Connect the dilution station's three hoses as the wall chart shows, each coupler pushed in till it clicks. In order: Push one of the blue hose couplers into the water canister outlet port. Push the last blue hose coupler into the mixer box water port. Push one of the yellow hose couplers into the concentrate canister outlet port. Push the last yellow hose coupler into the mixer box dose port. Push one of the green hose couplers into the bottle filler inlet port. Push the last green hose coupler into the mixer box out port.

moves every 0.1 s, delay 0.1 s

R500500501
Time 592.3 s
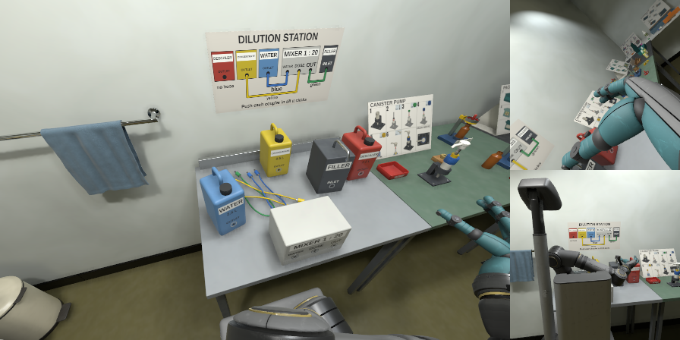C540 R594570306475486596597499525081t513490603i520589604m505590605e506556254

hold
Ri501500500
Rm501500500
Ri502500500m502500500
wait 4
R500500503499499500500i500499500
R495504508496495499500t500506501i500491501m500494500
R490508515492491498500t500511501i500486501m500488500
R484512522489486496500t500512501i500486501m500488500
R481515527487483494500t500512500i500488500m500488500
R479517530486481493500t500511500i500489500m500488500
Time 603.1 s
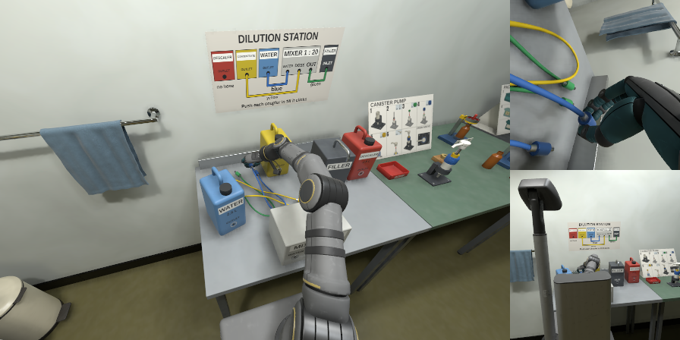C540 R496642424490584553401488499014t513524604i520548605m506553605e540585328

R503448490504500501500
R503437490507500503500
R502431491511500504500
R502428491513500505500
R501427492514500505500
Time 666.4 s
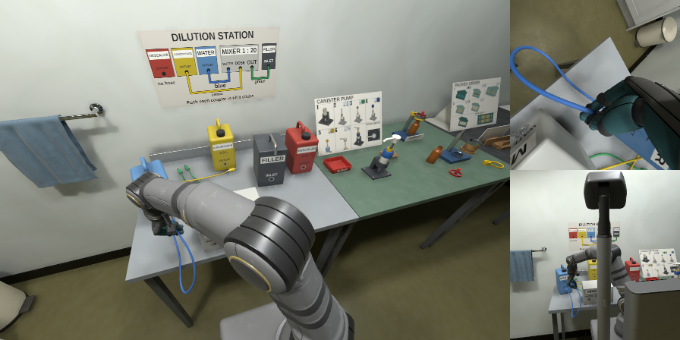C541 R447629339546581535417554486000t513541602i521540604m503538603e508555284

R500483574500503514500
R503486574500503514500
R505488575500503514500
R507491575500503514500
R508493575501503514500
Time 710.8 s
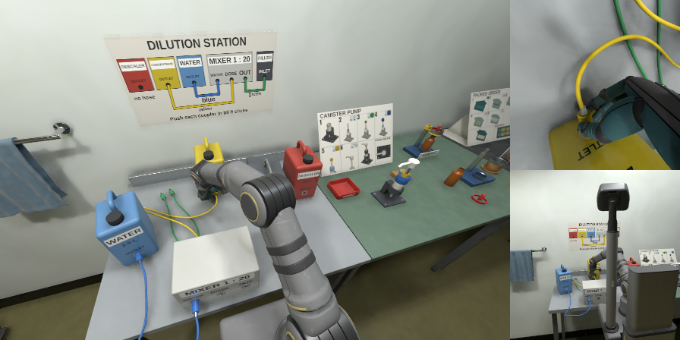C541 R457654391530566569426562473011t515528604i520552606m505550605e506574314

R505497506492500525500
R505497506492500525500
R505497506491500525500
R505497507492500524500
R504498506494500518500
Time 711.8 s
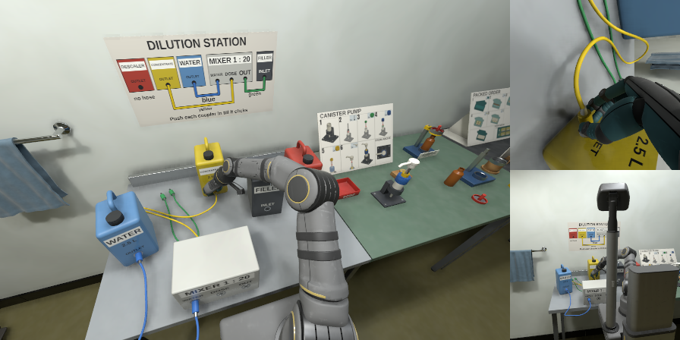C541 R458653392496582557408519466011t514528604i520552606m505550605e529577322

R499501504503500493500
R498501504505500485500
R497501504507500479500
R497501504508500476500
R497501504508500476500
R498501504508500475500
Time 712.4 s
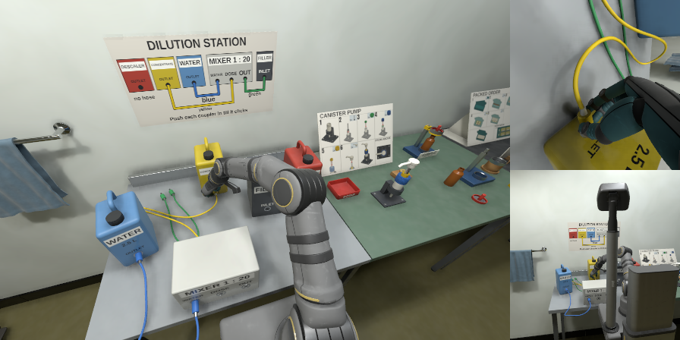C541 R457653392510578562413537467011t514527604i520551606m505550605e520575319

R498502504508500475500
R498502504508500475500t498519493i497483493m500494498
R498502504508501475500
R498502504508501475500
R498503504508501475500
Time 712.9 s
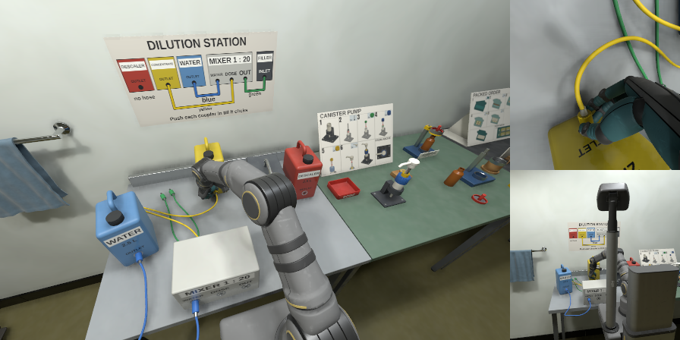C541 R457654392534564569430566472011t513527604i520551606m505550605e505576315

R499503504507500476500
R500502503506500482500
hold
hold
hold
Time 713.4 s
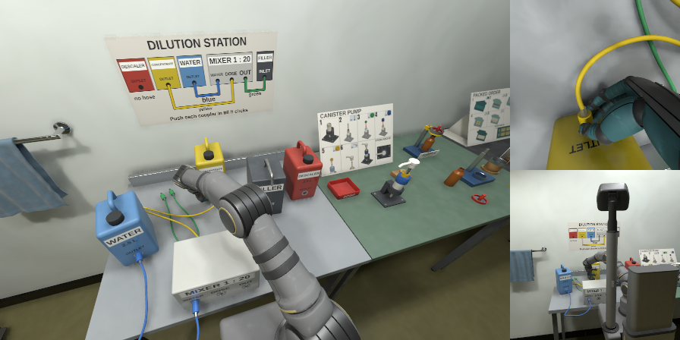C541 R457654393549546574451585479011t513527604i520551606m505550605e495582313

R502500504500500499500
hold
hold
hold
R502499504498500507500
R503498504496500515500
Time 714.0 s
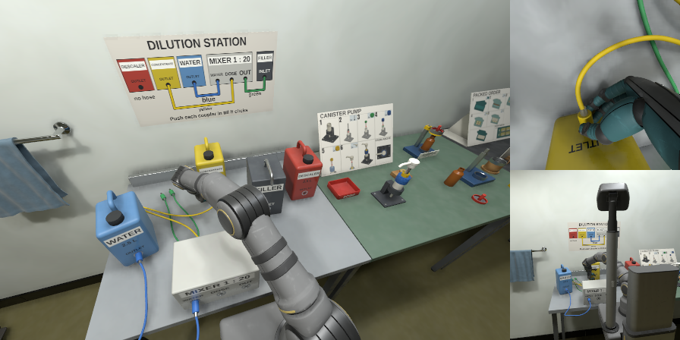C541 R457654393550545574453586480011t513527604i520551606m505550605e494582312

R503498505494500521500
R504498505493501524500
R504497505493500525500
R504497505493500525500
R504498505493500525500
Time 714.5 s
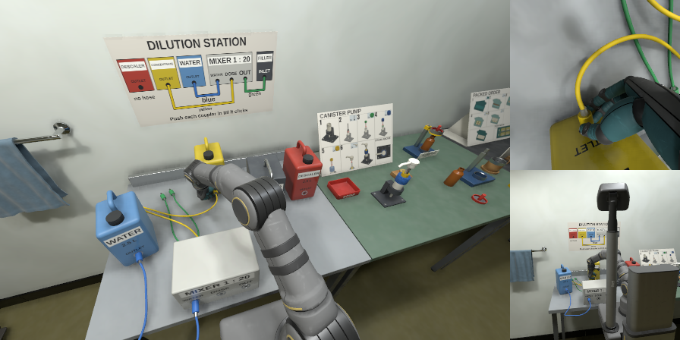C541 R457654393537561570433570474011t512527604i521551606m505550605e503577314

R504498506493500525500
R504498506493500525500
R504498506493500525500
R504498506493500525500
R504498506493500524500
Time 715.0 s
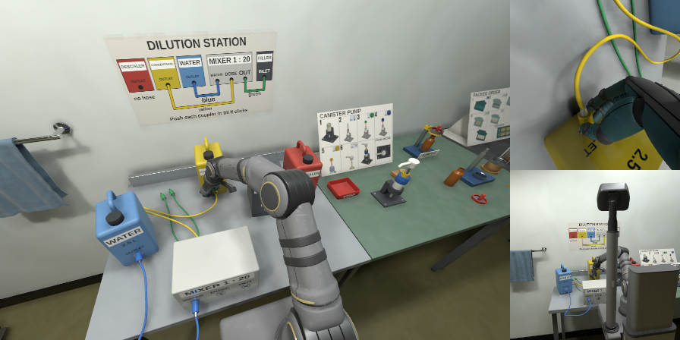C541 R457653393514576563415542469011t512527604i521551606m505550605e517575318

R503498506495500518500
hold
Rt499518494
R500499505500500503500
R500500505
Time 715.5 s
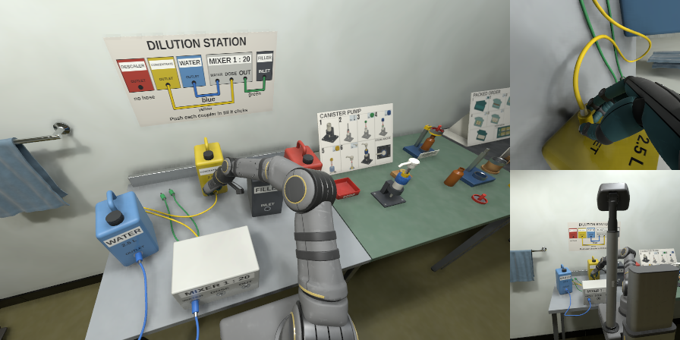C541 R457653393497581558408520467011t512528604i521551606m505550605e528577322

hold
hold
R501499502
R501499499
R501499497
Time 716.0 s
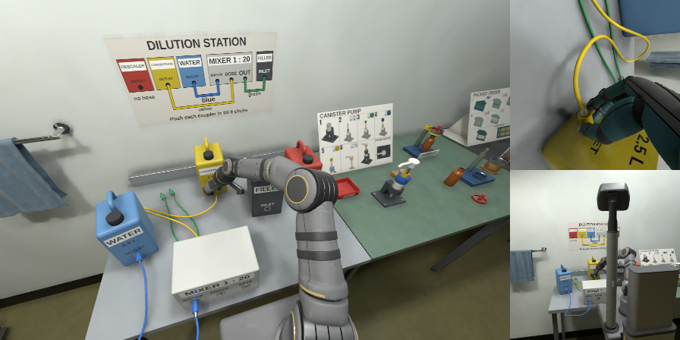C541 R457653393496581558408519467011t512528604i521551606m505550605e529577322

R501499497
hold
R501499498
hold
hold
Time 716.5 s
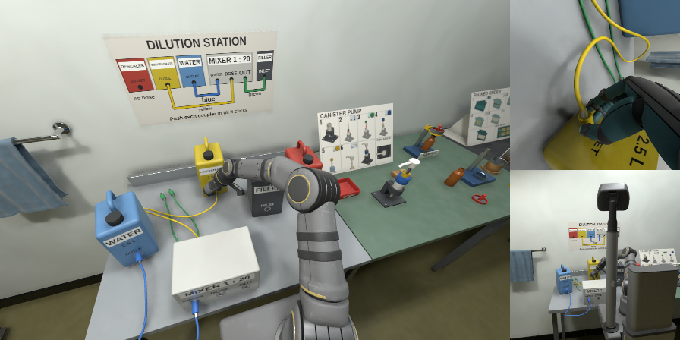C541 R458653392496581559407519467011t510527604i520551606m505550605e529576321

Rt501514496i498487495m500495498
Rt501505499i499496499m500498499
Rt500499500i500501500m500501500
Rt500499500i499502500m500502500
Rt500498500i500502500m500502500
Rt500498500i500502500m500503500
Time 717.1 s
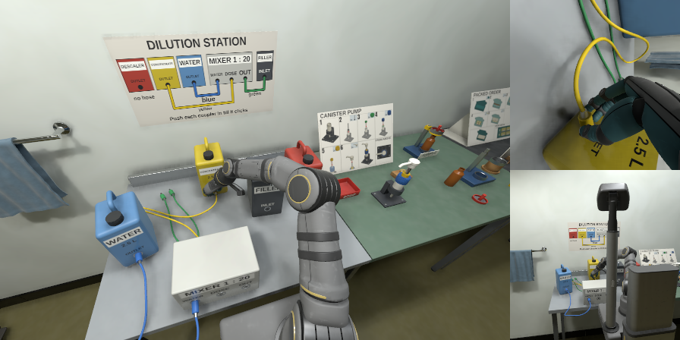C541 R458653392496581558408519467015t510525605i520553607m505552605e529576321

Rt500495500i500506499m500505500
Rt501492500i500509499m500509500
Rt502494500i500507499
Ri500503500
Rm501501500
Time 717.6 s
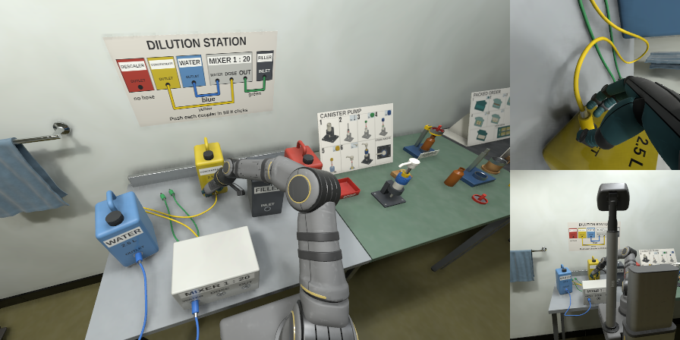C541 R458653392496581558408519467031t511518605i520562606m505561605e529576321

hold
R500498498
R501489489
R501479478499501499500
R496473469495504496500
R490474466490507493500
R489481474491507493500
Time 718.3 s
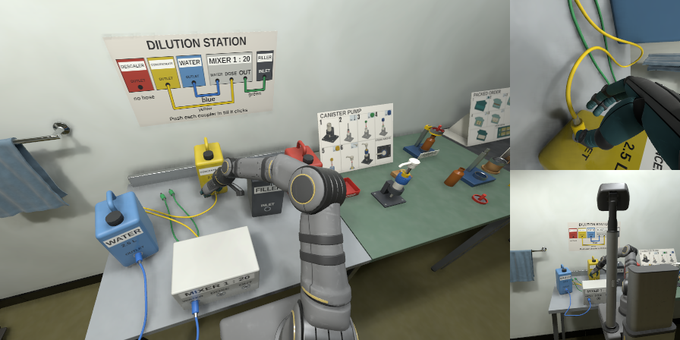C541 R458648386497582557407520468031t512517605i520562606m506561605e530571317

R493489485
hold
hold
R500499500499500500500
hold
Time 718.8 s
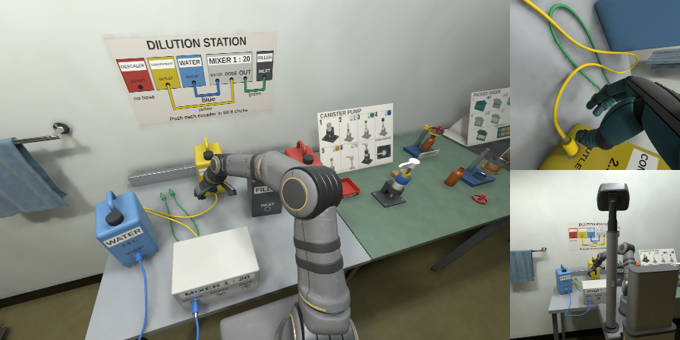C541 R455644379506586551407523472031t512517605i520562606m506561605e525567312

R500500500
R499500498499501500500t501504500i500495500m500497500
R493498488495504497500t501506500i500493500m500495500
R487496477489508493500i500493500m500495500
R481496468485512490500t500505500i500493500m500495500
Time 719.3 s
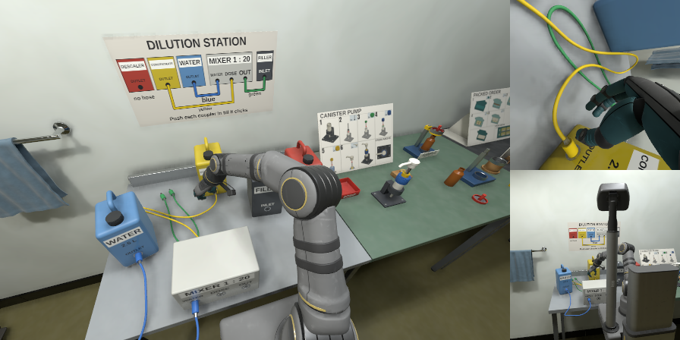C541 R455644378507587549407523473025t513520605i520558606m506558605e524567311

R478496463483513489500t500504500i500493500m500495500
R478497462482514489500t500504500i500493499m500495500
R478499462481514489500t500505500i500492499m500495500
R478502462481514489500t500505500i500493500m500495500
R478506462481514489500t500505500m500495500
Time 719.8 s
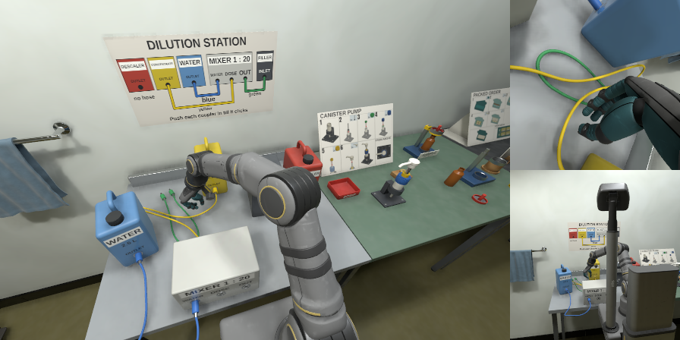C541 R447643364526593526407531482010t513527605i521547605m506551605e514567309

R479511464482513490500t500505500i499496500m500494500
R481515467483512491500t500505500m500494500
R484516472485510493500t500505500
R487517478488508495500t500504499i500498499m500498499
R492520486t501510496i499495498m499496497
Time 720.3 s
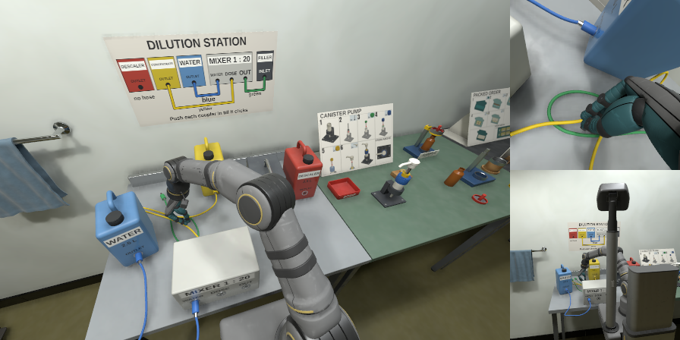C541 R440647349541591498409540490000t513533605i520542606m506543606e504572310

R496526492496503499500
R499528497t500504498i499498499m500498499
R500529499t500503499
R501525500500500500500
R502521500
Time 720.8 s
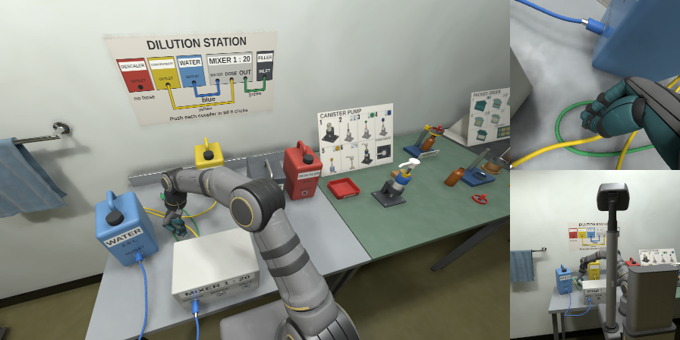C541 R437657345543590490410542491000t513535604i520541605m506542605e501577312

R506513500
R512507500
R519502500500500500500
R524500500500500499500
R528499501
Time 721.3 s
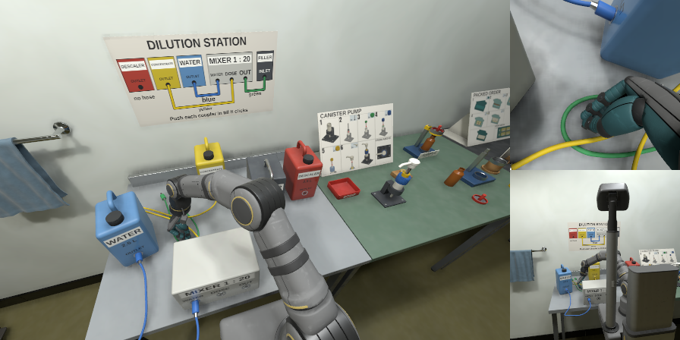C541 R440662345543590490410542491000t513535604i520542605m506542605e502577313

R529499501
R530499502499500499500i499496499
R530499503t501510496i498492497m499495498
R530500504499499498500t502517493i496489496m499492496
R530500505t502520491i496489495m499491495
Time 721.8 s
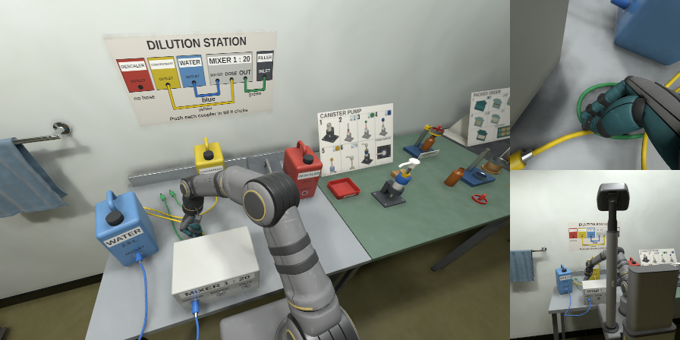C541 R451662346544589489410543491000t513535604i520541605m506542605e508573313

R530500506
R530499506500500499500i499488495
R530499507
R530500507501501498500
R530500508502502498500
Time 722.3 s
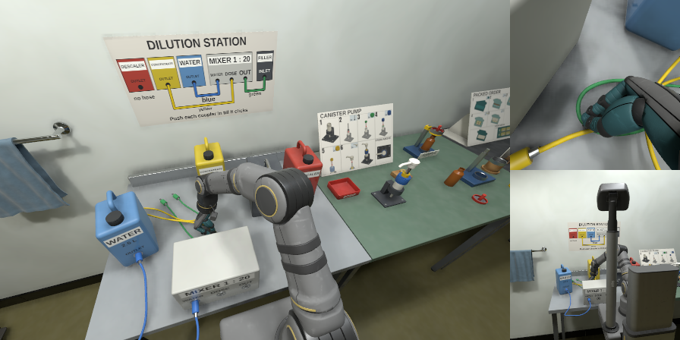C541 R463662348545589490411544490000t512536604i518540605m507541604e513569312

R529500509503502498500
R527500512503503499500
R524500516504503499500
R519500520504503499500
R514499524504503499500
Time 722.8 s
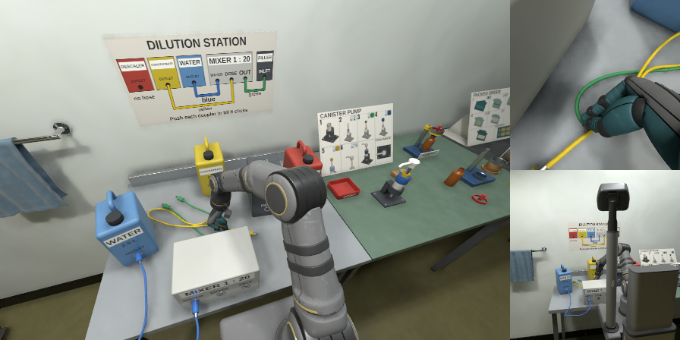C541 R473662352546588491411546495000t512536604i519539605m506541604e518567310

R505500526504503499500
R498500527505503499500
R490500525505503499500
R486500524505503499500m498493496
R484500520
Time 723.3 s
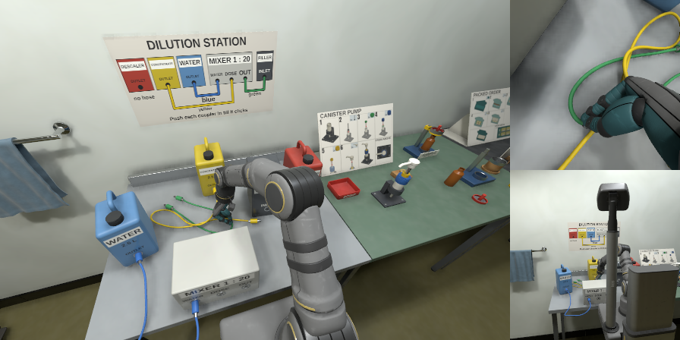C541 R475662362547588495412548501000t512536604i519539605m506541604e517569313

R485498516503502499500
R492486509
R499472503
R501456501501502501500
R499446501502504503500
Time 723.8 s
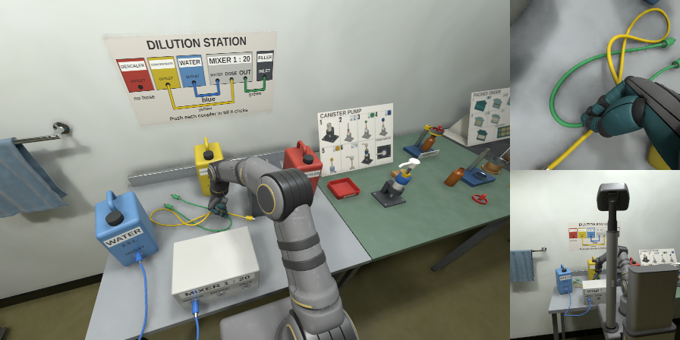C541 R471659367548587497413549505000t512536604i519539605m506541604e514572314

R495441505504509505500
R491439508505513508500
R488439510507516509500t503517492i498492496
R487439511508517510500t502510496i500497499m498497499
R486439511509518509500t501502499i502501500m498501501
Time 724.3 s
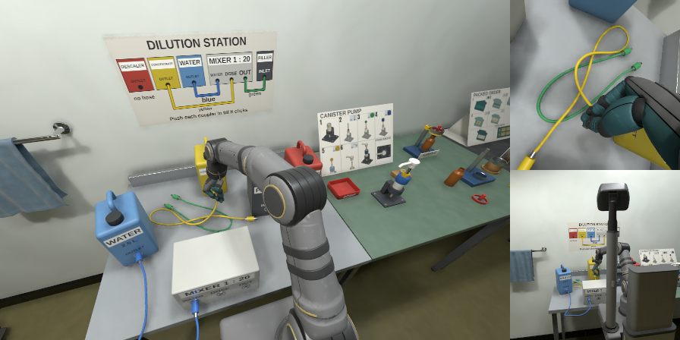C541 R468637369542591496411542518000t512536604i518540605m506541604e517565307

R486440512509518509500t501501499m499501501
R486443511509517508500
R488448510509516507500i500501500
R490457508508513506500t501502499
R492465506507511505500
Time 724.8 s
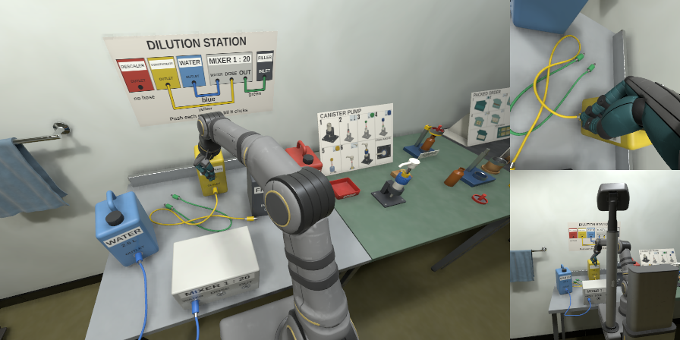C541 R462614374530595499414528543000t512535604i520540605m505542605e517561301

R495478504m500500499
R498488503
hold
Rm500499500
hold
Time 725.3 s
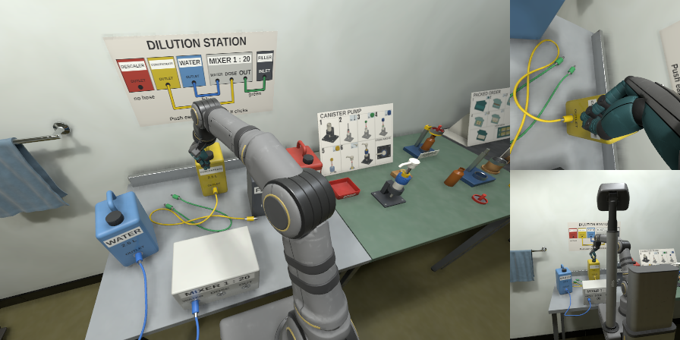C541 R460605375526597502418521553000t512534603i520540605m505542604e516560300

Ri501502500
Rt501502499
B494495500
B485486500
R503498498 B474475500
B465467499
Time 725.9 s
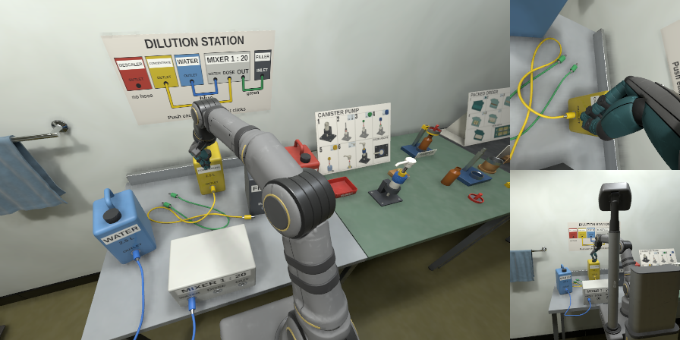C541 R458601376526596502418521553000t512534603i520540605m505541605e513555300

B459462499
B457460500
B457460500
B460463499
B466469499
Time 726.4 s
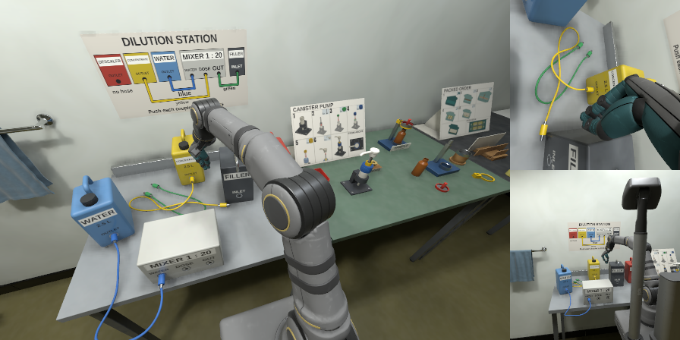C541 R464603375526597502418521554000t512534603i520540605m505541605e517557301

B475477500
B485486500
hold
hold
hold
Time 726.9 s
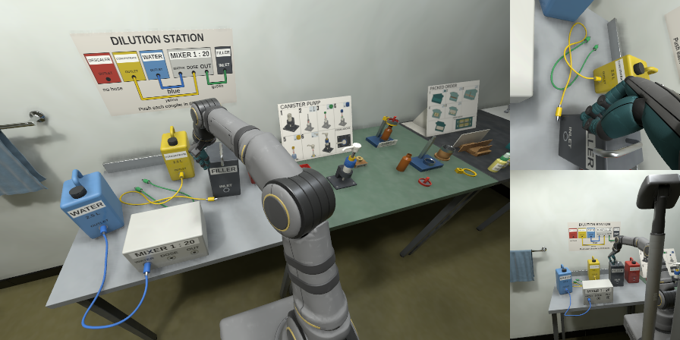C541 R459606374526597502418521554000t512534603i520540605m505541605e515560298

hold
hold
R497512502499505499500
R493525504498511498500
R489540507496517497500
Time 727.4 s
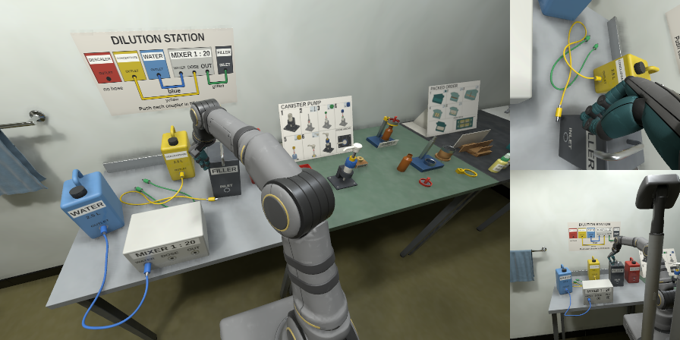C541 R460604370527596501420522555000t512534603i520540605m505541605e516557294

R486548508495521497500
R485553509495523497500
R484556509495523497500t501503499
R484557509495524498500
R485556509494523498500i500501500
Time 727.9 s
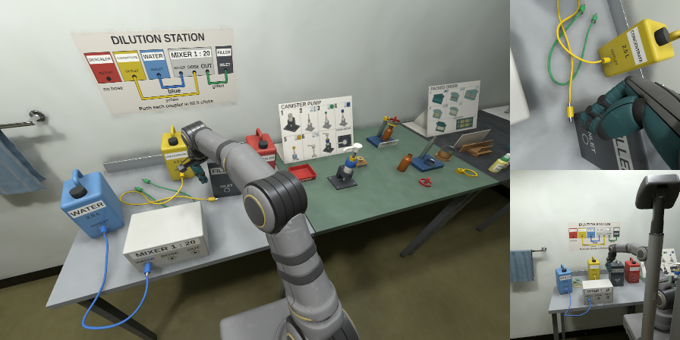C541 R454623373529595486439529574000t512534603i520540605m505541605e509563300

R486553509494523499500
R489549508495521499500
R491541507496518499500
R493535506497514500500
R496531505498509500500
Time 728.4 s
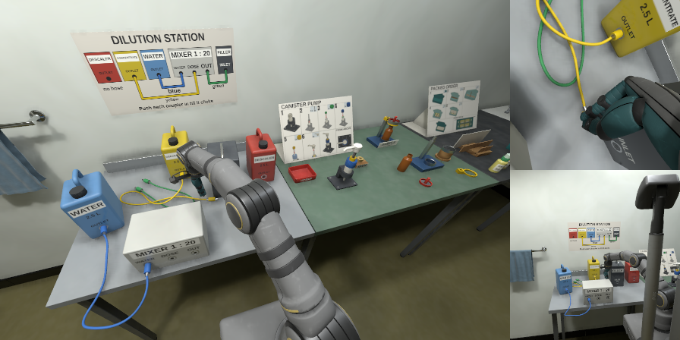C541 R449643375524593471463536586000t512534603i520540605m505541605e499576307

R499531503
R500530501
R500529500
R501525500
R500521501
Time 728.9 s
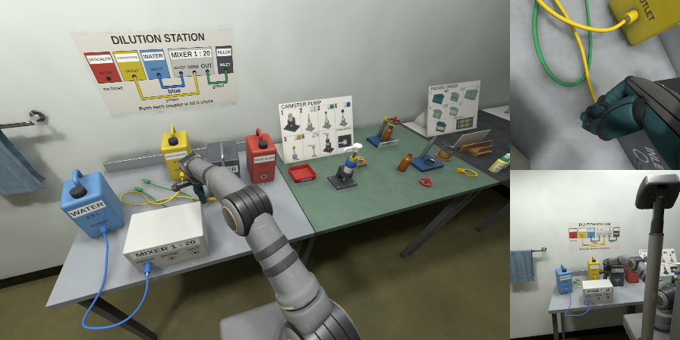C541 R448655376523592468468538587000t512534603i520540605m505541605e496582310

R498513505502501501500t501502499
R495507509505502502500i501502500
R491502514508504504500
R488500518511505505500
R486500521512506505500t501503500i500501500
